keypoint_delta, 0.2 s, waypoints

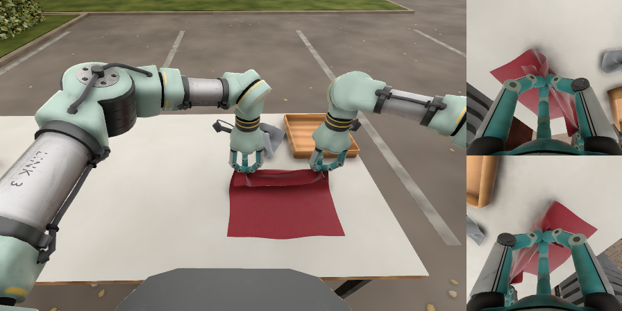R 254 479 427, 0 100 -4, 1 -4 -100, 0, tips 0 -10 143, 6 2 141, -8 2 142. L 34 479 425, 0 100 -4, -1 4 100, 0, tips 0 10 145, 5 -3 143, -6 -5 144. Base. Head 0 45. Camera 1396, 0 71 70, 100 0 0

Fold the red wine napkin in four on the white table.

R500505495500501490500498480t500515491i481491486m519490486 L500505494500500488500498488t500490495i491506494m510508493 B500500500 E500500
